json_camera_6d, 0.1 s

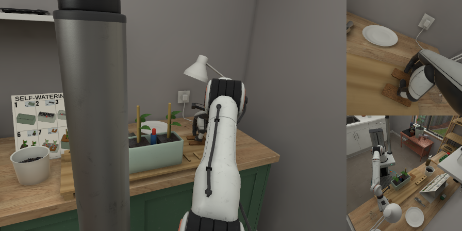R 118 122 1229, -22 93 29, -13 -32 94, 13, tips 25 42 154, 25 92 156, 9 62 98, -14 57 88, -30 56 79. Base. Camera 579, 5 -93 -35
{"arm": {"position": [0.118, 0.122, 1.229], "rotation": [-0.967, -0.164, -0.195, -0.134, -0.323, 0.937], "gripper": 0.013, "thumb": [0.025, 0.042, 0.154], "index": [0.025, 0.092, 0.156], "middle": [0.009, 0.062, 0.098], "ring": [-0.014, 0.057, 0.088], "little": [-0.030, 0.056, 0.079]}, "base": [0.000, 0.000, 0.000]}

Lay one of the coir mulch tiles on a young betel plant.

{"arm": {"position": [0.121, 0.104, 1.217], "rotation": [-0.970, -0.166, -0.179, -0.116, -0.329, 0.937], "gripper": 0.010, "thumb": [0.025, 0.044, 0.153], "index": [0.025, 0.089, 0.155], "middle": [0.009, 0.062, 0.097], "ring": [-0.014, 0.058, 0.086], "little": [-0.030, 0.057, 0.078]}, "base": [0.000, 0.000, 0.000]}
